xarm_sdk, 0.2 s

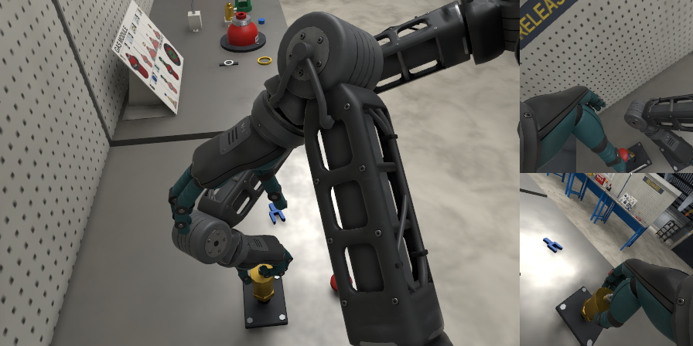R 476 -121 972, 0 1 -100, -94 -33 -1, 46, tips 15 15 124, 23 75 125, 6 76 125, -10 40 66. L 509 -12 1300, 0 0 -100, -100 0 0, 96, tips 15 12 123, 21 -106 124, 4 -106 125, -13 -107 122. Base. Camera 486 322 1669, -3 -73 -69, -100 8 -5
right.set_servo_cartesian([475.7, -121.4, 971.9, -179.6, 0.3, -70.8])
right.set_gripper_position(404)
right.move_thumb(15.0, 14.7, 124.5)
right.move_index(23.5, 74.9, 125.5)
right.move_middle(6.4, 75.6, 125.3)
right.move_ring(-9.9, 40.5, 65.9)
left.set_servo_cartesian([508.6, -12.3, 1299.6, 180.0, 0.0, -90.0])
left.set_gripper_position(850)
left.move_thumb(15.1, 12.0, 123.1)
left.move_index(21.1, -105.7, 124.2)
left.move_middle(4.0, -106.2, 125.3)
left.move_ring(-12.5, -106.9, 121.6)
base.move(0.0, 0.0, 0.0)

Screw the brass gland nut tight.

right.set_servo_cartesian([476.3, -120.6, 970.9, -179.6, 0.3, -76.3])
right.set_gripper_position(250)
right.move_thumb(16.0, 28.7, 122.5)
right.move_index(23.5, 68.9, 124.5)
right.move_middle(6.4, 69.6, 123.3)
right.move_ring(-9.9, 40.5, 63.0)
left.set_servo_cartesian([508.6, -12.2, 1299.6, 180.0, 0.0, -90.0])
